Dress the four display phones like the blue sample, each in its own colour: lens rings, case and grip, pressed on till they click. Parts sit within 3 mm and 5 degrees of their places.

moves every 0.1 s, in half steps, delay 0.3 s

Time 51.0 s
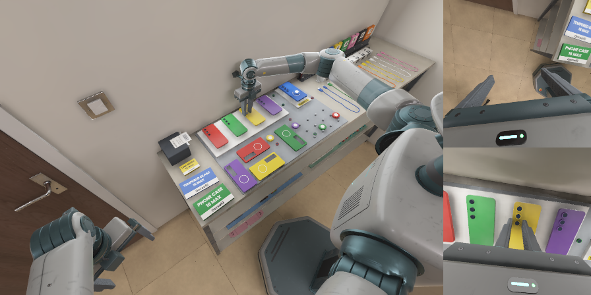C555 R520705447500600500583500556026e606636449 L429656267500600500558500581128e479569201

R534462514
R571462527
R604472542500500500497
R624482550
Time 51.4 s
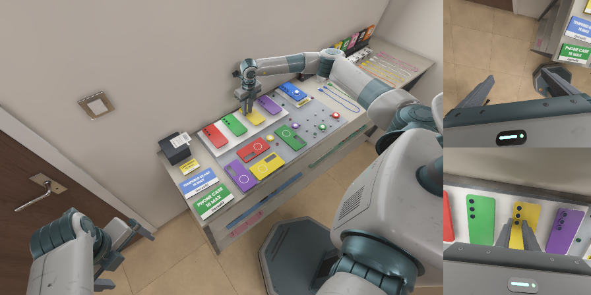C555 R521703447500600500582500557026e607635449 L429656268500600500558500581128e479569201

R633492553
R634498554
R634504554
R633510553
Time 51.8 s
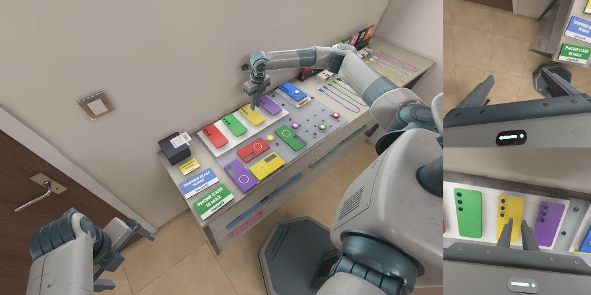C555 R536699454500600501582500557023e625633452 L429656267500600500558500581128e479569201

R628522551
R624534550
R604544539
R573546528
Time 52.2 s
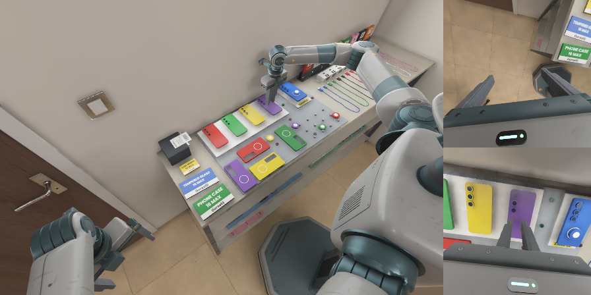C555 R557700463500600500582500557023e645632451 L429656268500600500558500581128e479569201

R541538515
hold
R507510501
hold
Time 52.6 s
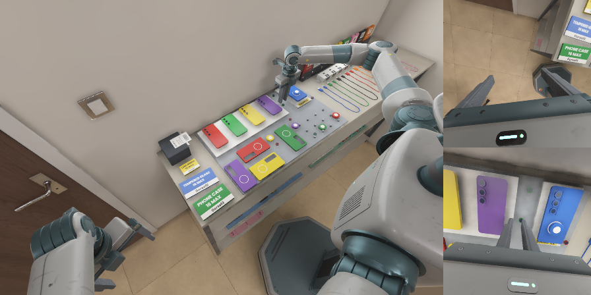C555 R573707469500600500582500557023e656632449 L429656268500600500558500581128e479569201

hold
hold
R500510497
R500522497
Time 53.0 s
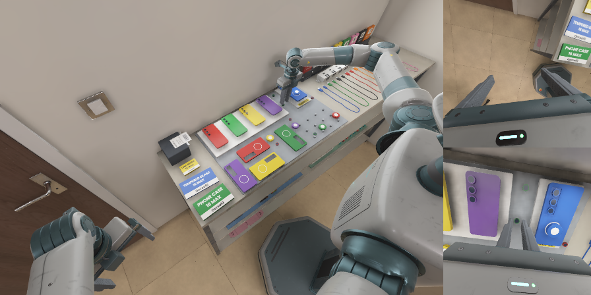C555 R574709470500600500582500557023e656632449 L429656268500600500558500581128e479569201

R500526497
R500522497
R501514499
R501506499
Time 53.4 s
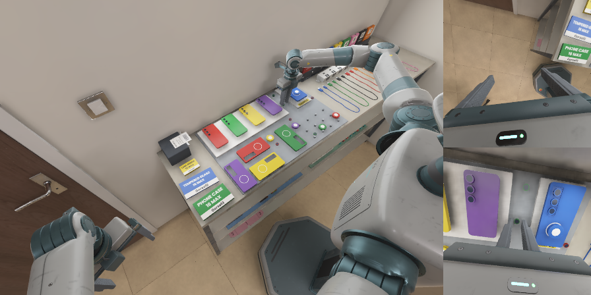C555 R574712470500600500582500557023e656633449 L429656268500600500558500581128e479569201

hold
R501498499500500500484
hold
hold
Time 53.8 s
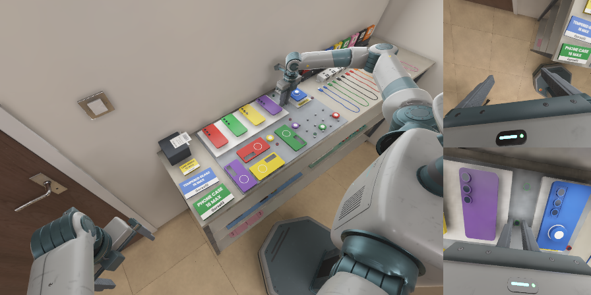C555 R574714469500600500582500557023e656634448 L429656268500600500558500581128e479569201

hold
R501494499
R500478497
R496456496
R473430488
R444416477
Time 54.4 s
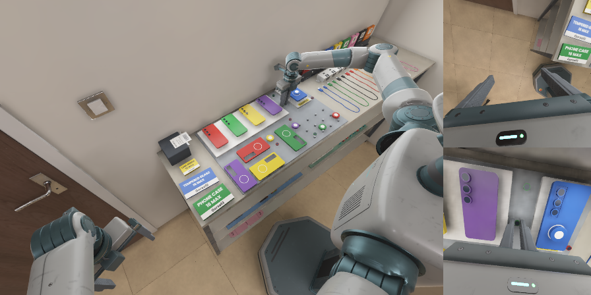C555 R574714469500600500582500557014e656634449 L429656268500600500558500581128e479569201

R413422466
R392436460
R378456454
R373472450e376498511
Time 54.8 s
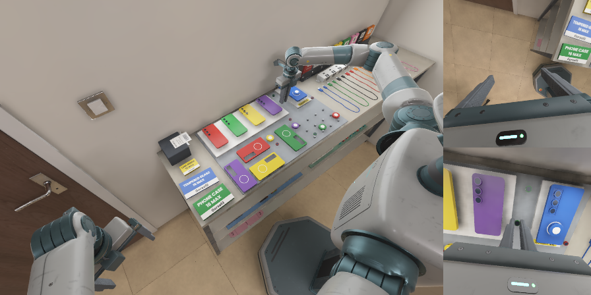C555 R569704468500600500582500557014e651632450 L429656268500600500558500581128e479569201

R369482449
R369490449
R368496450
R368500450
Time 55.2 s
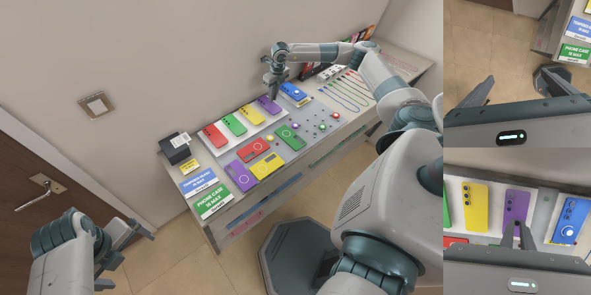C555 R552697462501600500582500557014e637632452 L429656268500600500558500581128e479569201

R368506450
R369508449
R370512450
R370514450
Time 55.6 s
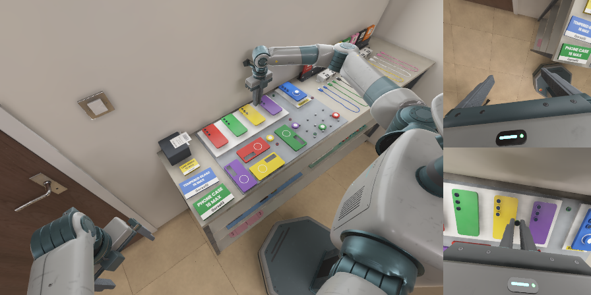C555 R528696453501600500582499557014e611633450 L429656268500600500558500581128e479569201

R372518451
R378522454
R400522462
R429520473
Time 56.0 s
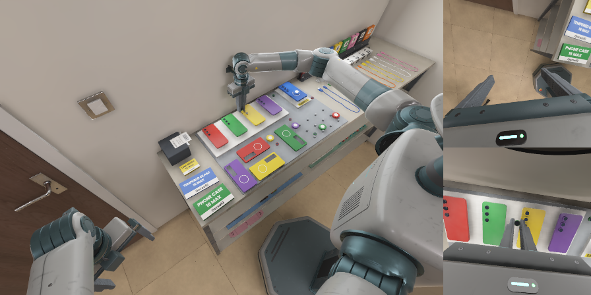C555 R510698446501600500582499557014e595634446 L429656267500600500558500581128e480569201

R462514485
hold
hold
hold
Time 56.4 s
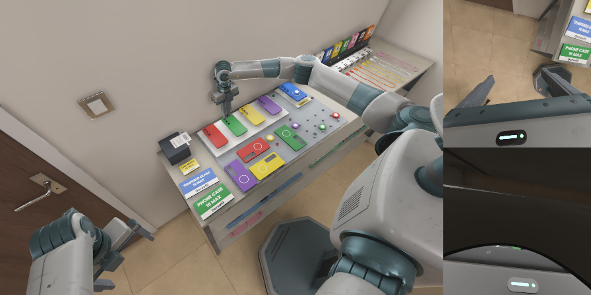C555 R492702439501600500582499557014e577635438 L429656267500600500558500581128e480569201

hold
hold
R504504499
R504510499
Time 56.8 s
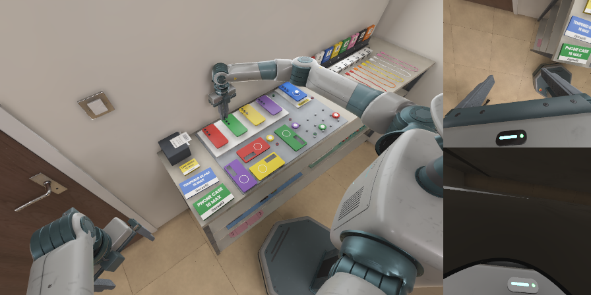C555 R490703439500600500582500557014e575636436 L429656267500600500558500581128e480569201

R504516499
R503520500
R503524500
R503526500
R503528500
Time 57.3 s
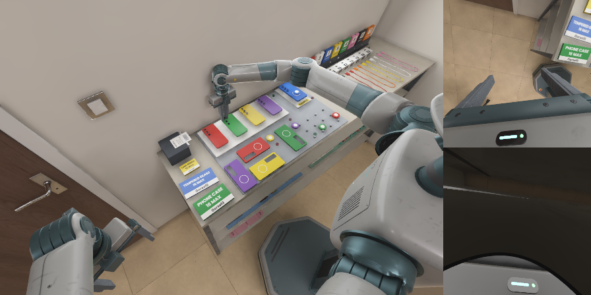C555 R490705438500600500582500557014e576637436 L429656267500600500558500581128e480569201

hold
R503512500
R503496500
R503494500
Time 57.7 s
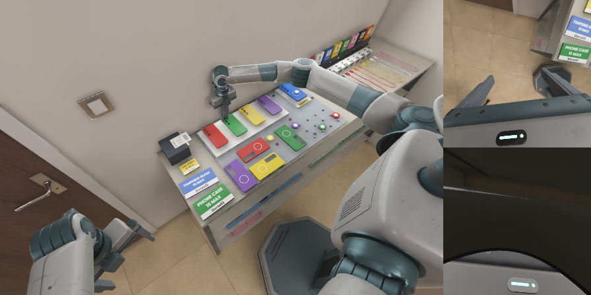C555 R490706438500600501582500557014e575637436 L430656267500600500558500581128e479569201

hold
hold
hold
hold
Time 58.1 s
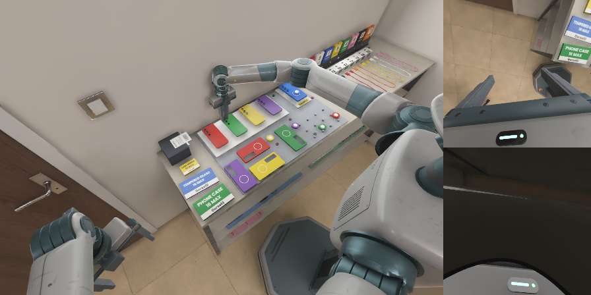C555 R490706438501600500582499557014e575637436 L429656268500600500558500581128e479569201

hold
R501494499500500500511
R501496499
hold
hold
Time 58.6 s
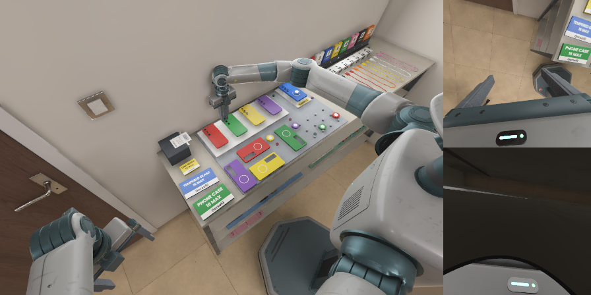C555 R490706438500600500582500557014e576637436 L429656267500600500558500581128e480569201

R507492501
R511476505
R531466519
R562466540
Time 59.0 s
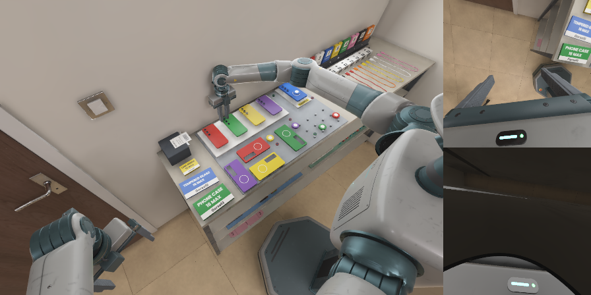C555 R490705438500600500582500557025e575637436 L429656267500600500558500581128e480569201

R590474562
R607482573
R613488579
R616494578
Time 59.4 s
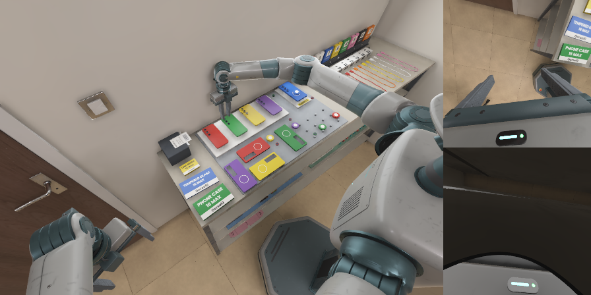C555 R495701442500600500582500557025e583635441 L429656267500600500558500581128e480569201

R616496578
R616498578
R615500577
R615502577
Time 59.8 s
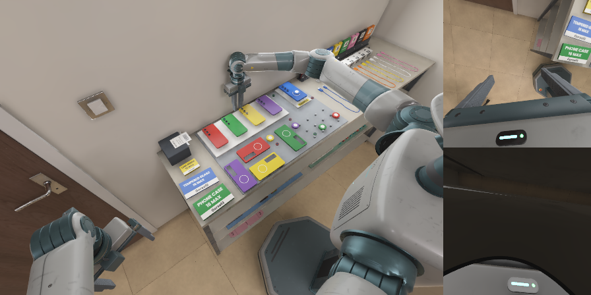C555 R510699453500600500582500557025e596634446 L429656268500600500558500581128e480569201

R615504577
R613506579
R613510579
R613514579
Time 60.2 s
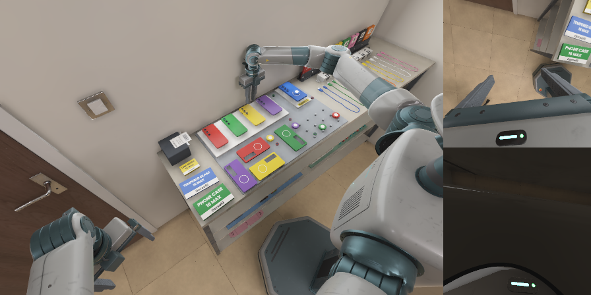C555 R528699465500600500582500557025e613633450 L429656267500600500558500581128e480569201

R613522576
R607530573
R592536561
R564540543
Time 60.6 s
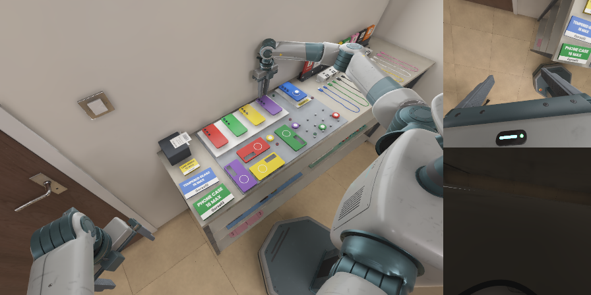C555 R548701480500600500582500557025e631633452 L429656268500600500558500581128e479569201

R537534525
hold
hold
hold
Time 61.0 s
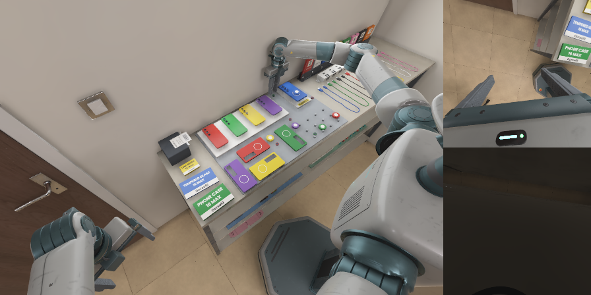C555 R561706489500600500582500557025e638634451 L429656268500600500558500581128e479569201

hold
R501510496
R501522496
R500528494
R500524497
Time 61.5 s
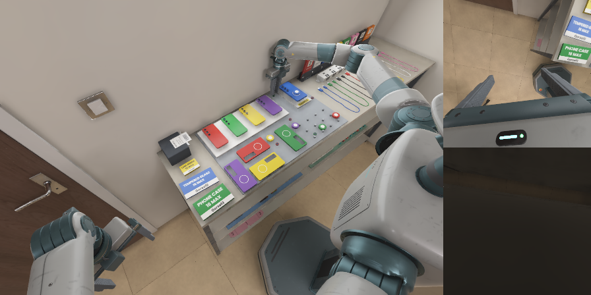C555 R563709490500600500582500557025e639635451 L429656268500600500558500581128e479569201

hold
R501506499
hold
R501498499500500500481
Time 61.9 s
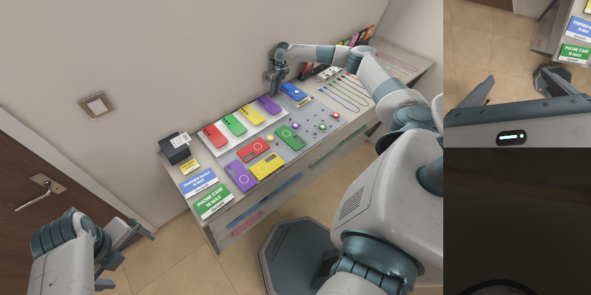C555 R563713490500600500582500557025e639637451 L429656268500600500558500581128e479569201

hold
hold
hold
R501494499
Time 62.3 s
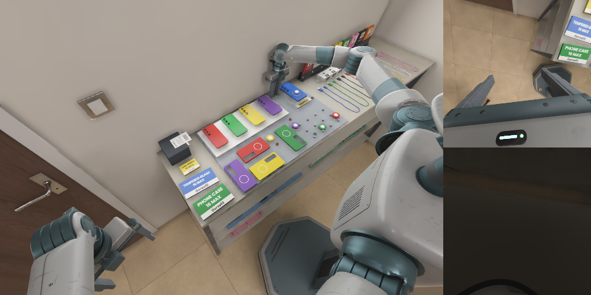C555 R563714490500600500582500557016e639637451 L429656268500600500558500581128e479569201

R501478499
R496458493
R474438475
R448430456
R421436435
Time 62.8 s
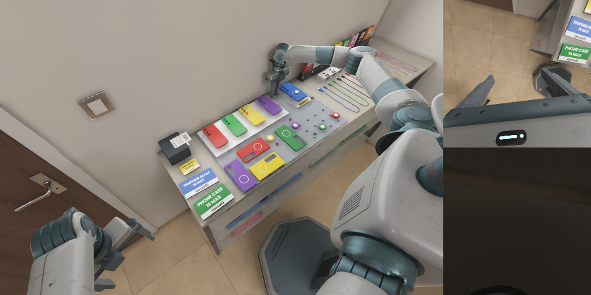C555 R563713490500600500582500557014e639637451 L429656268500600500558500581128e479569201

R407448424
R397464417
R394476414
R394484411e408496495
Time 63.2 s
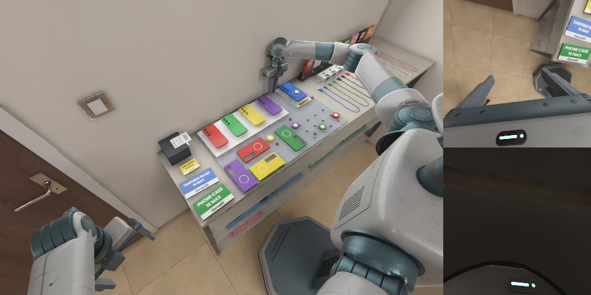C555 R555703483500600500582500557014e633634452 L429656268500600500558500581128e479569201

R394488411e406500490
R394492411e402504486
R392498413e398506482
R392502413
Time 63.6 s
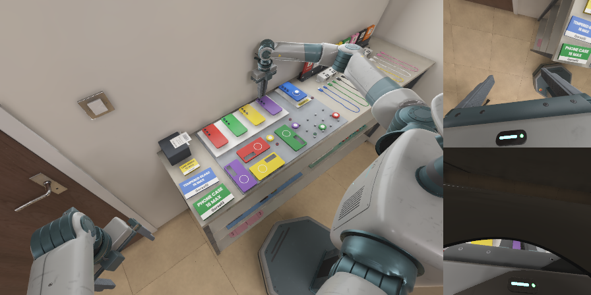C555 R540699471501600500582499557014e623634451 L429656268500600500558500581128e479569201

R392502413
R392504413500500503500
R394506414
R395512416
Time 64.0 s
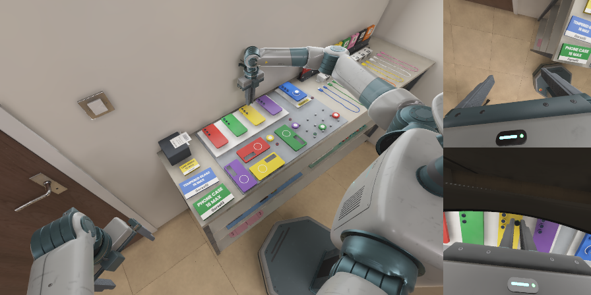C555 R522699458501600500582499557014e607634449 L429656267500600500558500581128e479569201

R401514418
R420516434
R442516450
R468512472
